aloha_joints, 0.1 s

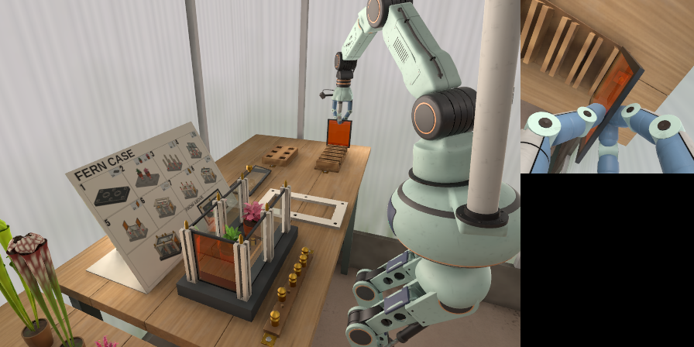R joints 56 35 85 9 54 29, 299 -470 151, 0 0 -100, -1 -100 0, 0, tips 0 -10 146, 6 4 145, -5 4 146. Torso joints 250. Base. Camera 99 879 504, 37 -83 -42, -92 -40 -2
[0.983, 0.614, 1.492, 0.158, 0.951, 0.507, 0.00, 0.000, -0.010, 0.146, 0.006, 0.004, 0.145, -0.005, 0.004, 0.146, 0.250, 0.000, 0.000, 0.000]

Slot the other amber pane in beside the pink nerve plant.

[0.988, 0.591, 1.469, 0.153, 0.998, 0.511, 0.13, 0.000, 0.011, 0.133, -0.017, -0.010, 0.127, 0.017, -0.010, 0.126, 0.250, 0.000, 0.000, 0.000]
